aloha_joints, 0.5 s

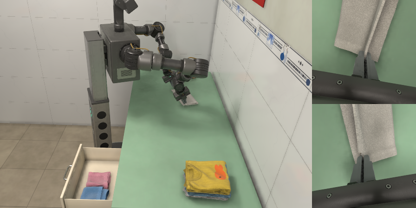R joints 86 24 -126 115 -38 -42 -105, 486 -127 810, 41 21 -89, 91 -1 42, 2. L joints 86 20 -125 110 -39 -38 -104, 505 103 811, 41 -21 -89, -91 0 -42, 3. Torso joints 757. Base. Camera -310 -1638 1838, 30 79 -53, 94 -34 3
[1.500, 0.344, -2.183, 1.923, -0.684, -0.668, -1.809, 0.03, 1.494, 0.411, -2.202, 2.007, -0.669, -0.729, -1.826, 0.02, 0.757, 0.000, 0.000, 0.000]

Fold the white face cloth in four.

[1.493, 0.336, -2.194, 1.981, -0.703, -0.765, -1.771, 0.20, 1.462, 0.427, -2.181, 2.060, -0.691, -0.826, -1.822, 0.20, 0.757, 0.000, 0.000, 0.000]
